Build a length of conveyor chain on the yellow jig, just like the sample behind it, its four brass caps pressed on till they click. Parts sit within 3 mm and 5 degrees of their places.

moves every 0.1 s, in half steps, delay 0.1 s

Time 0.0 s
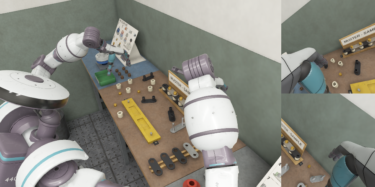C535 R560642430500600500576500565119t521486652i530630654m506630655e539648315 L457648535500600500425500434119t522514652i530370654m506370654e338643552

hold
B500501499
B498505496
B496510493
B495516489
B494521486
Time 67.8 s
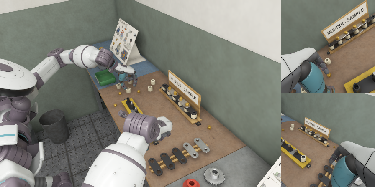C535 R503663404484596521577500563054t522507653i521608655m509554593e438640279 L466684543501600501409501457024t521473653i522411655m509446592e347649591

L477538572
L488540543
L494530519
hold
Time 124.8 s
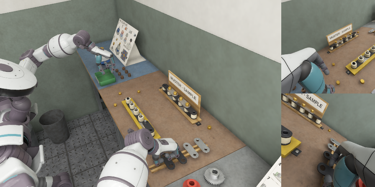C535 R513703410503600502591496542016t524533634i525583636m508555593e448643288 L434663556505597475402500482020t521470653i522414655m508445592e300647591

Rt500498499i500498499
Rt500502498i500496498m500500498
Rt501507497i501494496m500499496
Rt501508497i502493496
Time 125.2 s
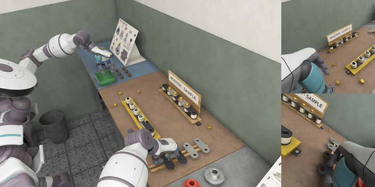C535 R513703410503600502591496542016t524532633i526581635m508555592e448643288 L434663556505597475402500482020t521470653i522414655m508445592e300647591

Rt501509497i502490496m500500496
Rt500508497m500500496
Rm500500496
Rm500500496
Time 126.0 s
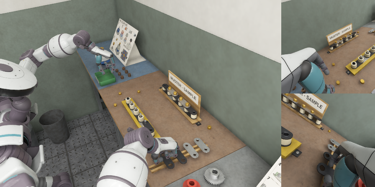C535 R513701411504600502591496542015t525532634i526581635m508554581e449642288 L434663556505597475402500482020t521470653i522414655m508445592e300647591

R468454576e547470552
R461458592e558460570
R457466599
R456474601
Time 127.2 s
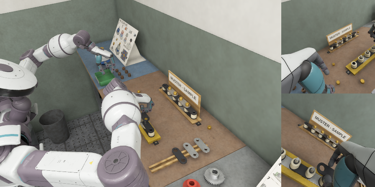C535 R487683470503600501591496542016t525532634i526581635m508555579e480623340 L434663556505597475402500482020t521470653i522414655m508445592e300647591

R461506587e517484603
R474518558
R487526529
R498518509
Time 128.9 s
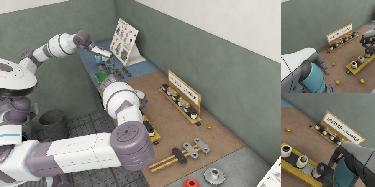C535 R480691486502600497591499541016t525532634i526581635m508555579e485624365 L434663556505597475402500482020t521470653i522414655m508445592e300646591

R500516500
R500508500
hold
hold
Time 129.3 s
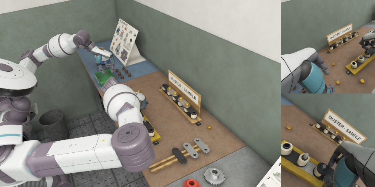C535 R480695486502600497591499541016t525532634i526581635m508555579e486626365 L434663556505597475402500482020t521470653i522414655m508445592e300646591

R500500500
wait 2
Rt500505498i501495498
Rt500499500i500499500
Ri500501500
Rt500499500
Rt500499500i500502500m500500501
Rt500496500i499506500m500499506
Rm500498509
Rm500499509
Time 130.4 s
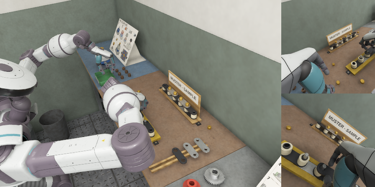C535 R480695486502600498591499541019t525530634i526584635m508555581e486626365 L434663556505597475402500482020t521470653i522414655m508445592e300646591

Rt499500500m500500507
Rm500501504
R501490499
R503472494
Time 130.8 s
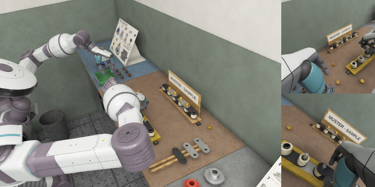C535 R480695486502600498591499541023t524528634i525588635m508554592e486626365 L434663556505597475402500482020t521470653i522414655m508445592e300646591

R516456477m500500501e491476465
R533452449e486476433
R549464426501500499500e482490405
R557482411
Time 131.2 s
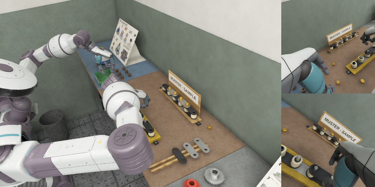C535 R484687481503600497591499541023t524528634i525588635m508554593e484622358 L434663557505597475402500482020t521470653i522414655m508445592e300647591

R563502405501500501500
R564510407501500501500
R561516407e466524398
R561516407501500499500e462526402
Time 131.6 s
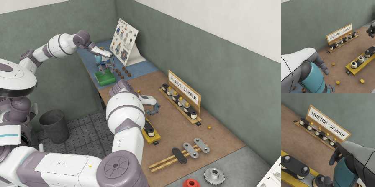C535 R497685462503600499591498541023t524528634i525588635m508554593e479626335 L434663556505597475402501482020t521470653i522414655m508445592e300647591

R561516407e460526411
R561518407e458530415
R563518408e456526418
R563520408503500500500e453526424
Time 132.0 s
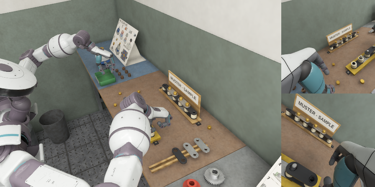C535 R510689442503600500591497542023t524528634i525588635m508554593e470631315 L434663556505597475402501482020t521470653i522414655m508445592e300646591

R560520411e453524430
R557524414e458522442
R547526429
R532526451
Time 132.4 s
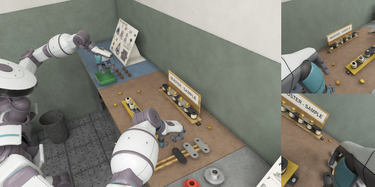C535 R521693425503600501591497542023t524528634i525588635m508554593e460636301 L434663556505597475402501482020t521470653i522414655m508445592e300647591

R516522474
hold
hold
hold
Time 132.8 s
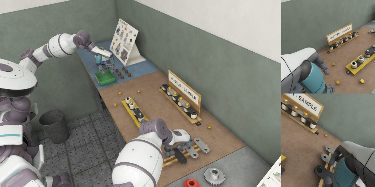C535 R527698416503600501591497542023t524528634i525588635m508554593e457639297 L434663556505597475402500482020t521470653i522414655m508445592e300647591

R500500500
hold
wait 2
R501512501
R501524501503500500500
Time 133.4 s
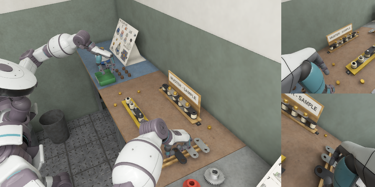C535 R527698416503600501591497542023t524528634i525588635m508554593e457639297 L434663556505597475402500482020t521470653i522414655m508445592e300647591

R501528501
R500522500
R500512500
R500504500
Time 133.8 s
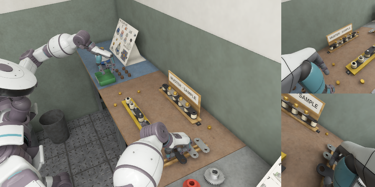C535 R527703416503600502591496541023t524528634i525588635m508554593e457641297 L434663556505597475402500482020t521470653i522414655m508445592e300647591

hold
hold
Rt500504499i500496500
Rt500506499i500495500
Ri500495500
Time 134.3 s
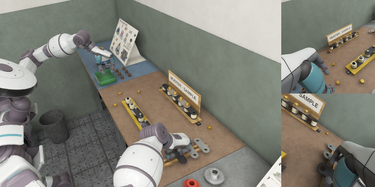C535 R527703416503600502591496541020t524530633i525586635m508554593e457641296 L434663556505597475402500482020t521470653i522414655m508445592e300647591

Ri500495500
Rt500496500i500495500
Rt501499499i501497498m500500499
Rt501504498i501495497m500500496
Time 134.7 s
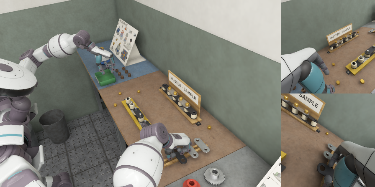C535 R527703416503600502591496542016t524531633i526581636m508554593e457641296 L434663556505597475402500482020t521470653i522414655m508445592e300647591

Rt501509497i501494496
Ri501493497m500500496
Rt500509497i501490497m500500496
Rm500500496
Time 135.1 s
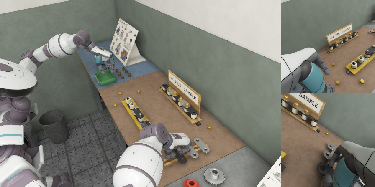C535 R527703416503600502591496542015t525533633i526582635m508554588e457641296 L434663556505597475402500482020t521470653i522414655m508445592e300647591

Ri502490496m500500496
hold
R499490501m500500496
R497472503
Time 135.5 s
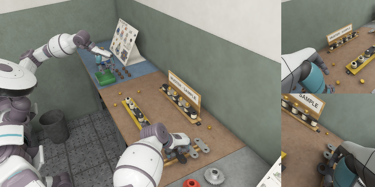C535 R527703416503600502591496541015t525533634i526582636m508554583e457641296 L434663556505597475402500482020t521470653i522414655m508445592e300647591

R491448516m500500497
R479430535m500501498e515470522 Le500502500
R466430558e526460537
R452446578
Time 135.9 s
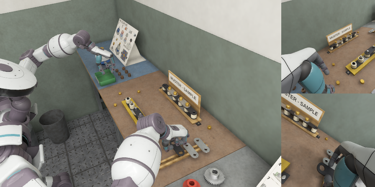C535 R524692421503600503591496541015t524533634i526582636m509555580e458638298 L434663556505597475402500482020t521470653i522414655m508445592e300647591

R444466590
R444482593
R443492594e546474577
R442494596e545470584
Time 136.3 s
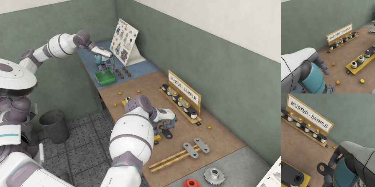C535 R513685440503600502591496541016t524533634i526582636m508555579e467632310 L434663556505597475402500482020t521470653i522414655m508445592e300647591

R442496596
R442496596
R442500596
R442498596e533474603
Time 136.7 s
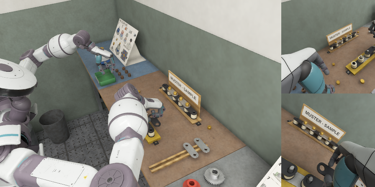C535 R500684460503600502591496541016t524533634i526582636m508555579e476627329 L434663556505597475402500482020t521470653i522414655m508445592e300647591

R442498596
R442496596
R440498594
R442498596e513484616
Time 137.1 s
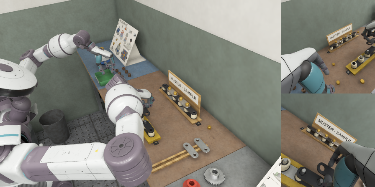C535 R488684481503600502591496541016t524533634i526582636m508555579e483622351 L434663556505597475402500482020t521470653i522414655m508445592e300647591

R443498594e506482617
R442500596e501484617
R443502592500500500500
R446504586
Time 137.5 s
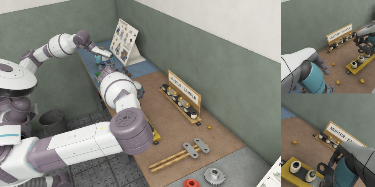C535 R477684499503600502591496541016t524533634i526582636m508555579e485619376 L434663556505597475402500482020t521470653i522414655m508445592e300647591

R458508570
R469512548
R485510525
R495504509
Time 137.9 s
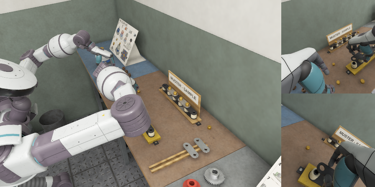C535 R467686515503600501591497541016t524533634i526582636m508555579e484619394 L434663556505597475402500482020t521470653i522414655m508445592e300647591

R500500500
hold
hold
hold
R499500499497500500500
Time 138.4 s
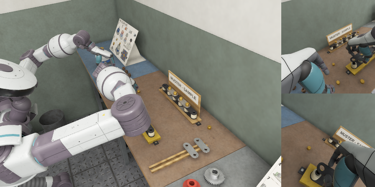C535 R467687515503600502591496541016t524533634i526582636m508555579e483620396 L434663556505597475402500482020t521470653i522414655m508445592e300647591

R500504497494500500500
R500514500
R500526500499500499500
R500530500
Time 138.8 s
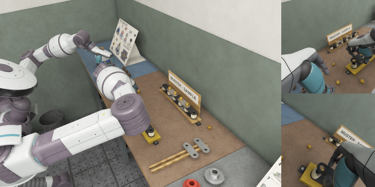C535 R467689515503600499591497541016t524533634i526582636m508555579e483620397 L434663556505597475402500482020t521470653i522414655m508445592e300647591

R500526500
R500520500
R500516500
hold
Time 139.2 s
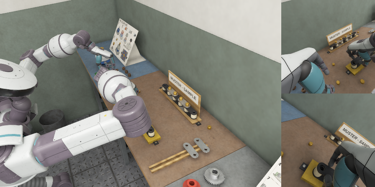C535 R467694515504600499591497541016t524533634i526582636m508555579e484623397 L434663556505597475402500482020t521470653i522414655m508445592e300647591

hold
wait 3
Rt500504498i500495498
Rt500500499i500499500
Rt500499500i500501500
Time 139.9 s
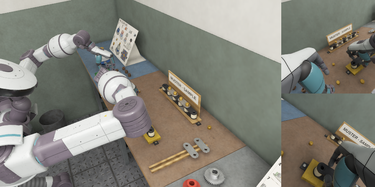C535 R467695515504600499591497541016t524533634i526582636m508555579e484623397 L434663556505597475402500482020t521470653i522414655m508445592e300647591

hold
Rt500498500i500502500
R500502500t500496500i499505500m500499505
Ri499505500m500498509
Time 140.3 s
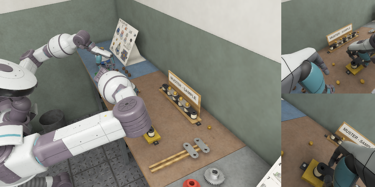C535 R467695515504600499591497541017t524531634i526583636m508555579e484623397 L434663556505597475402500482020t521470653i522414655m508445592e300647591

Rm500499509
Rm500500507
Rm500501505
R501488499
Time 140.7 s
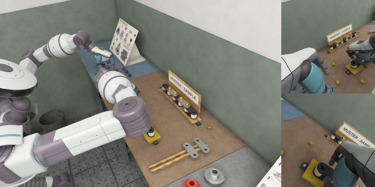C535 R467695515504600499591497541022t524528633i525588636m508554589e484624398 L434663556505597475402500482020t521470653i522414655m508445592e300647591

R503470494
R516456480
R536450455e502472439
R554460433e505480412
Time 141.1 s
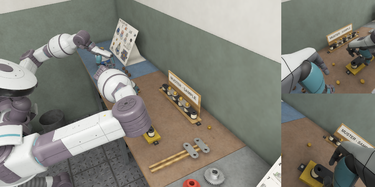C535 R468690513504600499591497541023t524528633i525588636m508554592e484621395 L434663556505597475402500482020t521470653i522414655m508445592e300647591

R565476418e506494396
R570496415501500501500e504508392
R570504415
R569510414
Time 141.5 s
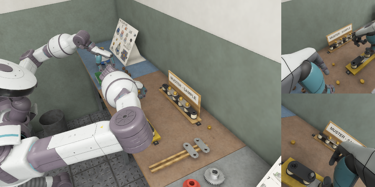C535 R481684497504600500591497541023t524528633i525588636m508554592e485619374 L434663556505597475402501482020t521470653i522414655m508445592e300647591

R569512414
R570512415
R570512415e483520406
R569512414e479518407
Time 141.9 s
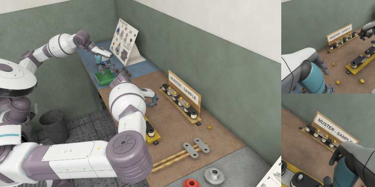C535 R496686479503600500591497542023t524528633i525588636m508554592e483624352 L434663556505597475402501482020t521470653i522414655m508445592e300647591

R569510414e475516409
R569512414e472516415
R570512415e473524420
R570510415501500499500e468520422
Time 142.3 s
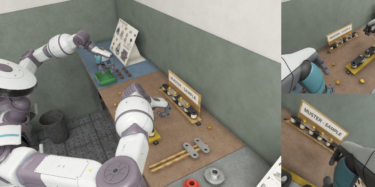C535 R511689460503600500591497542023t524528633i525588636m508554592e478628333 L434663556505597475402501482020t521470653i522414655m508445592e300647591

R569512414
R569514414
R569512416501500501500
R567518418e468514449
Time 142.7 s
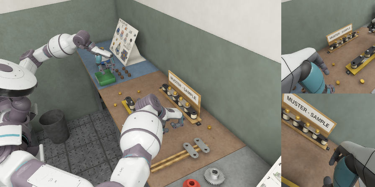C535 R526691442504600501591496542023t524528633i525588636m508554592e471633317 L434663556505597475402501482020t521470653i522414655m508445592e300647591

R563520420
R552520434
R536526455
R522520476
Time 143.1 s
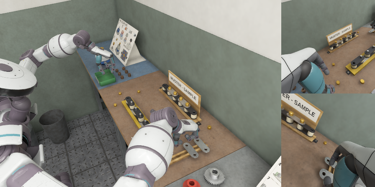C535 R539695425503600501591497542023t524528633i525588636m508554592e466636308 L434663556505597475402501482020t521470653i522414655m508445592e300647591

hold
hold
hold
hold
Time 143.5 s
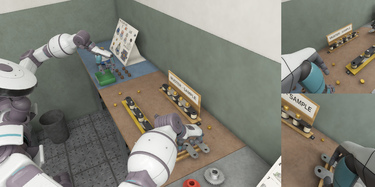C535 R542698422503600501591497542023t524528633i525588636m508554592e465638306 L434663556505597475402500482020t521470653i522414655m508445592e300647591

hold
R500512500
R497524500501500499500
R497528500
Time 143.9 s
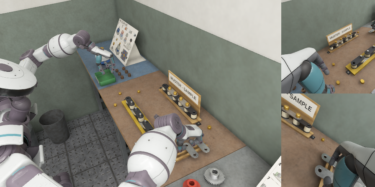C535 R541699423503600501591497542023t524528633i525588636m508554592e465638306 L434663556505597475402500482020t521470653i522414655m508445592e300647591

R500524500
R500514500
hold
hold
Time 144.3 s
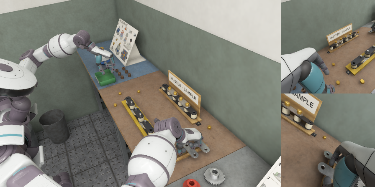C535 R541703422504600502591496542023t524528633i525588636m508554592e465640306 L434663556505597475402500482020t521470653i522414655m508445592e300647591

Rt500502500i501498500
Rt500505500i501494500
Rt500505500
Ri500494500
Rt500502500i500499500
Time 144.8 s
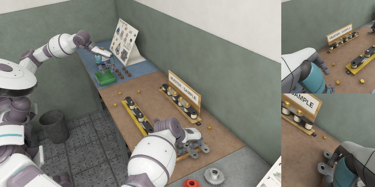C535 R541703422504600502591496542016t524532634i526583636m508554592e465640306 L434663556505597475402500482020t521470653i522414655m508445592e300647591

Rt500498499i500498499
Rt500502498i501495497m500500498
Rt500506497i501492496m500499496
Rt501508498i502492497
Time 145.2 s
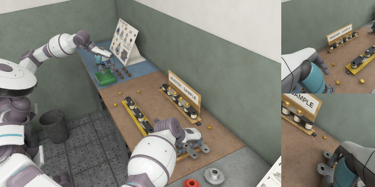C535 R541703422504600502591496542016t524532633i526581635m509554591e465640306 L434663556505597475402500482020t521470653i522414655m508445592e300647591

Rt501508497i502489496m500500496
Rm500500496
Rt500508497m500500496
Rm500500496
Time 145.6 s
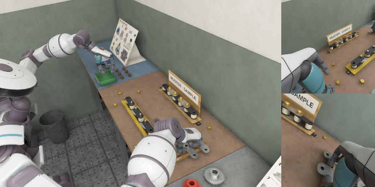C535 R541703422504600502591496542015t525532634i526581636m509554586e465640306 L434663556505597475402500482020t521470653i522414655m508445592e300647591

R499500501
R489490512m500500496
R476478524
R454466542m500501497e511480518
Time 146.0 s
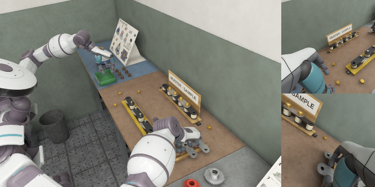C535 R540702424503600502591496542015t525532634i526581636m509554581e465640306 L434663556505597475402500482020t521470653i522414655m508445592e300647591

R435462559e515472525
R425460570
R422462573
R420466573
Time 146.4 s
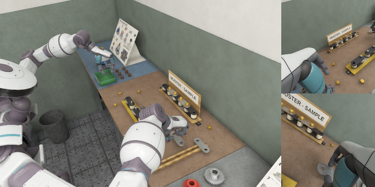C535 R526694437504600502591495542016t525532634i526581636m509555579e468635311 L434663556505597475402500482020t521470653i522414655m508445592e300647591

R420468573e526470554
R420468573
R420468573
R418472574
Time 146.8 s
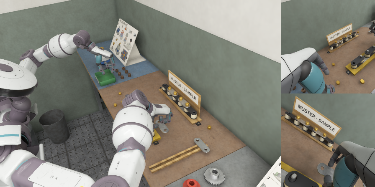C535 R509687452504600502591495541016t525532634i526581636m509555579e473630322 L434663556505597475402500482020t521470653i522414655m508445592e300647591

R421476574e526466578
R424486571499498501500
R430496564
R451512544
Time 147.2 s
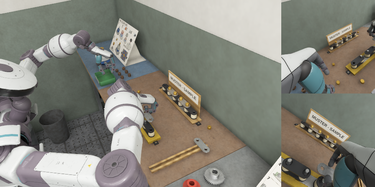C535 R492683468504600501591496542016t525532634i526581636m509555579e479624338 L434663556505597475402500482020t521470653i522414655m508445592e300647591

R474522522
R492518506
hold
R500500500
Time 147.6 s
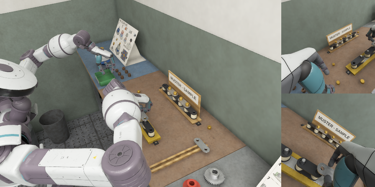C535 R487687472504600501591496542016t525532634i526581636m509555579e482624346 L434663556505597475402500482020t521470653i522414655m508445592e300647591

hold
hold
hold
hold
R501500501497502503500
